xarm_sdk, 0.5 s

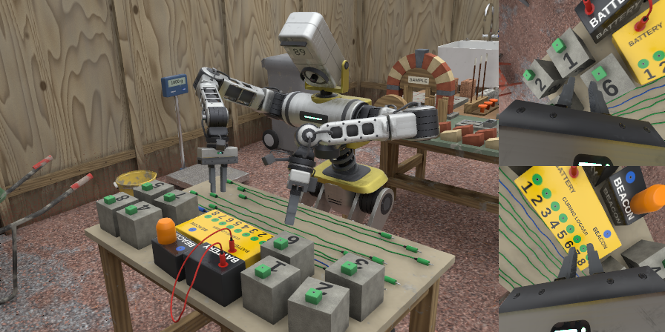R 521 -37 173, 21 15 -97, 92 -37 14, 20. L 560 273 185, 44 8 -89, -67 -63 -39, 27. Base. Camera 1355 965 724, -65 -67 -35, -70 71 -5
right.set_servo_cartesian([520.8, -36.5, 172.9, 171.7, -12.2, 69.6])
right.set_gripper_position(153)
left.set_servo_cartesian([560.2, 273.3, 184.9, -156.5, -13.1, -52.6])
left.set_gripper_position(206)
base.move(0.0, 0.0, 0.0)

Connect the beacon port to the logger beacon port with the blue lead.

right.set_servo_cartesian([492.8, -86.6, 174.2, 171.3, 3.1, 75.0])
left.set_servo_cartesian([516.0, 313.8, 178.1, -155.6, 3.2, -65.8])
